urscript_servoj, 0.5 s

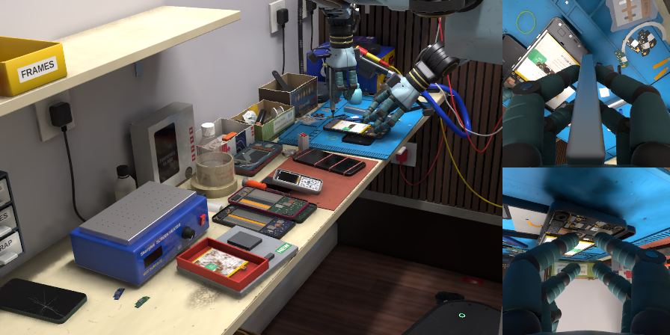R joints 32 47 -85 123 1 -49 -36, 378 -26 44, 54 46 -70, -65 76 0, 14, tips 19 -15 131, 19 15 131, -19 15 131, -19 -14 131. L joints 88 -7 -118 56 -75 68 31, 496 -46 82, -2 2 -100, 87 -50 -3, 7, tips 18 13 131, 19 -10 131, -19 -5 130, -19 6 130. Torso joints 697. Base. Camera -528 1255 645, 66 -62 -42, -70 -71 -5
servoj([0.5632, 0.8119, -1.4769, 2.1431, 0.0148, -0.8475, -0.6248]) # right
rq_move(224) # right
set_thumb([0.019, -0.015, 0.131]) # right
set_index([0.019, 0.015, 0.131]) # right
set_middle([-0.019, 0.015, 0.131]) # right
set_ring([-0.019, -0.014, 0.131]) # right
servoj([1.5282, -0.1179, -2.0585, 0.9798, -1.3177, 1.1806, 0.5329]) # left
rq_move(239) # left
set_thumb([0.018, 0.013, 0.131]) # left
set_index([0.019, -0.010, 0.131]) # left
set_middle([-0.019, -0.005, 0.130]) # left
set_ring([-0.019, 0.006, 0.130]) # left
set_torso([0.697])
set_base([0.000, 0.000, 0.0000])

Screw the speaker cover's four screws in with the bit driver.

servoj([0.5616, 0.8081, -1.4787, 2.1310, 0.0152, -0.8426, -0.6237]) # right
rq_move(216) # right
set_thumb([0.020, -0.016, 0.131]) # right
set_index([0.019, 0.017, 0.132]) # right
set_ring([-0.019, -0.015, 0.131]) # right
servoj([1.5302, -0.1672, -2.1182, 0.8257, -1.1913, 1.1539, 1.7267]) # left
rq_move(255) # left
set_thumb([0.018, -0.003, 0.125]) # left
set_index([0.020, 0.016, 0.116]) # left
set_middle([-0.019, 0.015, 0.118]) # left
set_ring([-0.019, -0.016, 0.118]) # left
set_torso([0.694])
